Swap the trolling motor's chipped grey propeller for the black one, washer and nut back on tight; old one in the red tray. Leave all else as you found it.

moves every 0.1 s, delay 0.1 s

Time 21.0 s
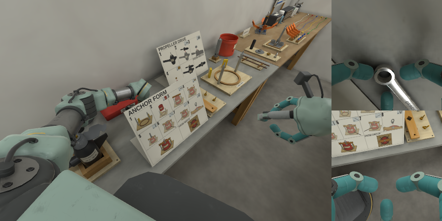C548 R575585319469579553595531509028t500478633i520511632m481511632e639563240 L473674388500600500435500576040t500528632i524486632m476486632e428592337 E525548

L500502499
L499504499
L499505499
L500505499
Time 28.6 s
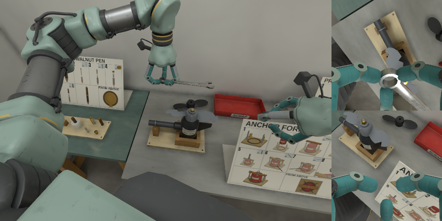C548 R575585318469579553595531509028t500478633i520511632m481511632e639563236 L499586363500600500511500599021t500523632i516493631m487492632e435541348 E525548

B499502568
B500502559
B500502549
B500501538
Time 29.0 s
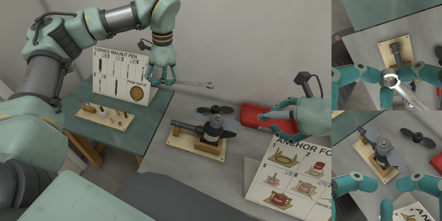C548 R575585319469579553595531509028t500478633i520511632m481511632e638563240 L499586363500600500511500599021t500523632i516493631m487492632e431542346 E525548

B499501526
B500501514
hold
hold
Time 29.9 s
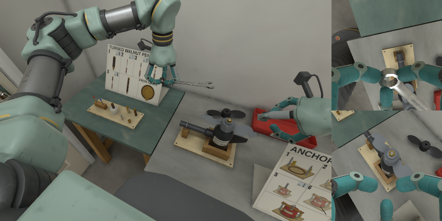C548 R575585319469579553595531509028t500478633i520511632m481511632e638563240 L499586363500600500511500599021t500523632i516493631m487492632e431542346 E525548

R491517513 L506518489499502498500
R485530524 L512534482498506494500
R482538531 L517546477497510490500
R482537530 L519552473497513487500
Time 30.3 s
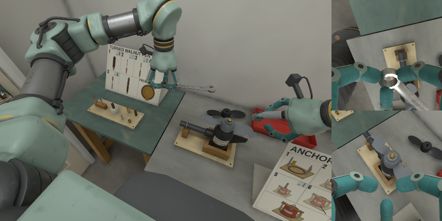C548 R573590322469579553595531509028t500478633i520511632m481511632e637566243 L500591360502600499513501599021t500523632i516493631m487492632e432545347 E525548

R485529524 L518553472497513487500
R490516513 L515543476498510490500
R495507505 L511532481
L507517488
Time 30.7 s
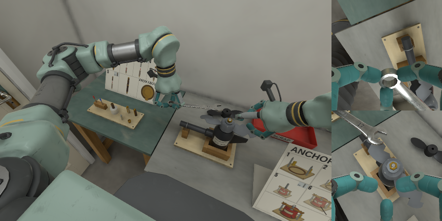C549 R568601331469579553595531509028t500478633i520511632m481511632e632573250 L507609352514599495527501596021t500523632i516493631m487492632e430561346 E525548

hold
L501501497500500499500
L500499499
hold
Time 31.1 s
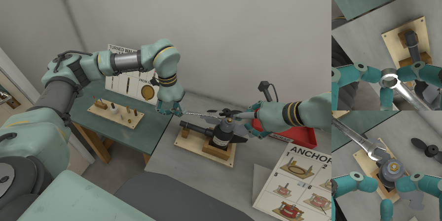C548 R567601332469579553595531509028t500478633i520511632m481511632e632573251 L509614349516599494529501596021t500523632i516493631m487492632e430564346 E525548

hold
hold
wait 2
L499498499
hold
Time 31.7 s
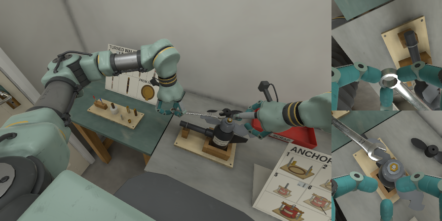C548 R567601332469579553595531509028t500478633i520511632m481511632e632573251 L509614349516599494529501596021t500523632i516493631m487492632e430565346 E525548

hold
L502504498500501499500
L505510498500502499500
L508515497499503499500
L509516498499503500500
L510512498
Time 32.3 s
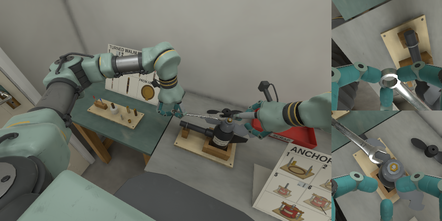C548 R567601332469579553595531509028t500478633i520511632m481511632e632573251 L510616349516598494531501595021t500523632i516493631m487492632e431566346 E525548

L510507499
L510502499t500481485m505515491
L510500499
L511500499
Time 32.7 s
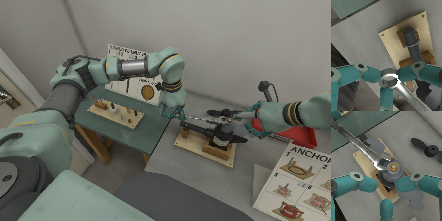C548 R567601332469579553595531509028t500478633i520511632m481511632e632573251 L513620349516598492532502595021t500523632i516493631m487492632e434568346 E525548

L511499500
L512499500
L511499501
L508499500
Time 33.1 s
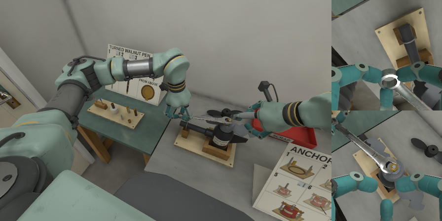C548 R567601332469579553595531509028t500478633i520511632m481511632e632573251 L517620349516598492532502595020t500523632i515494631m487492631e438569347 E525548

hold
Li490510493
hold
hold
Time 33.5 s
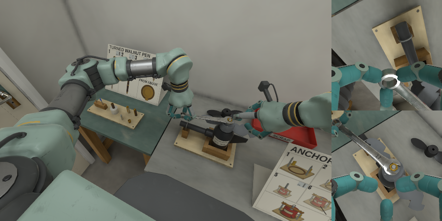C548 R567601332469579553595531509028t500478633i520511632m481511632e632573251 L519620350516598492532502595020t500522632i515494631m487492631e440569347 E525548

hold
L500498495500498500500
L499498491500495500500
L499498485500491500500
L499499480500488500500
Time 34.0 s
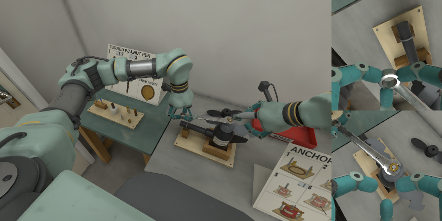C548 R567601332469579553595531509028t500478633i520511632m481511632e632573251 L519620348516598493530502596020t500522632i515494631m487492631e440569347 E525548

L500499474500485500500
L501499467500482500500
L502498462500480500500
L505498460499479500500
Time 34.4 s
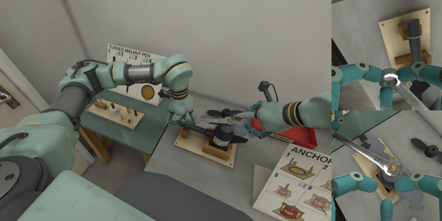C549 R567601331469579553595531509028t500478633i520511632m481511632e632573250 L519620341517598497513501599020t500523632i516495631m487492631e439571346 E525548

L507498459499478500500
L509498461499478500500
L511499465500479500500
L511499470499482500500
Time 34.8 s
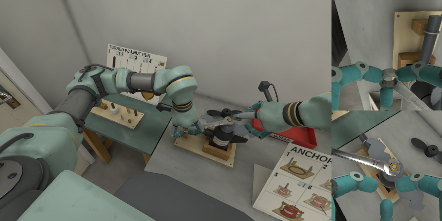C548 R567601332469579553595531509028t500478633i520511632m481511632e632573251 L521620331518598500491501600020t500523632i516495631m487492631e443575346 E525548

L509499476499485500500
L507498483500489499500
L504499490500493500500
L502499494
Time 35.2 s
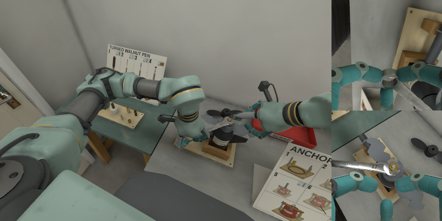C548 R567601332469579553595531509028t500478633i520511632m481511632e632573251 L524620323517598503473502596020t500523632i515495631m487492631e450577346 E525548

hold
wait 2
L498498501501501500500
L496497502501502501500
L494497500
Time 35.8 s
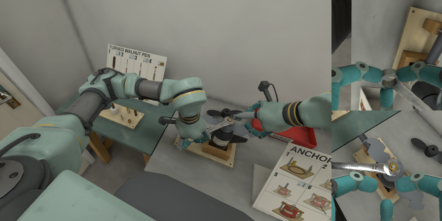C548 R567601332469579553595531509028t500478633i520511632m481511632e632573251 L524620322517598504471502596020t500523632i515495631m487492631e452577346 E525548

L491496495
L487495490
L484493486
L483489486
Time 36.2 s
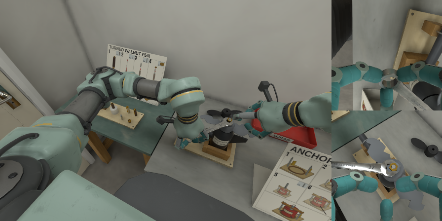C548 R567601332469579553595531509028t500478633i520511632m481511632e632573251 L522620321516599504472501596020t500523632i515495631m487492631e450576346 E525548

L485487487
L489489491
Li492509494m507515490
hold
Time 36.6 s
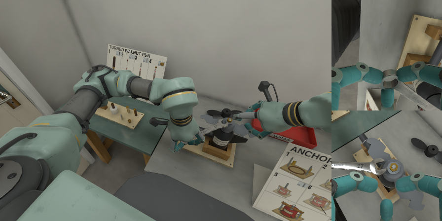C548 R567601332469579553595531509028t500478633i520511632m481511632e632573251 L517616317516599504472501596020t500523632i514494630m485493632e448575347 E525548

hold
L500498499501501500500
hold
hold
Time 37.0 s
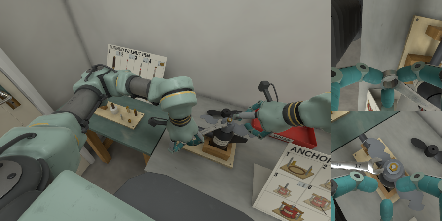C548 R567601332469579553595531509028t500478633i520511632m481511632e632573251 L517616317516599504472501596020t500523632i514494630m485493632e448575347 E525548

hold
L497486500500501500500
L494478503501504500500
L484491511501512502500
